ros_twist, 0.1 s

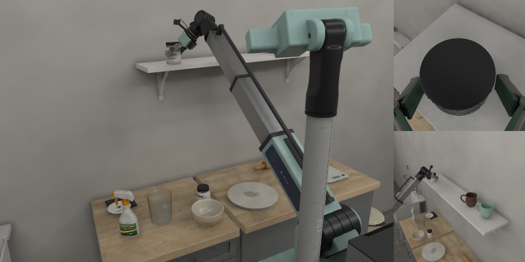R 931 132 762, 59 49 -64, 64 -77 0, 96. Camera -485 629 890, 87 -37 -33, -41 -91 -5

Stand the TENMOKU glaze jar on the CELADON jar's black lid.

twist: {linear: {x: -0.108, y: -0.090, z: 0.008}, angular: {x: 0.00, y: 0.00, z: 0.00}}
gripper: {position: 0.096}
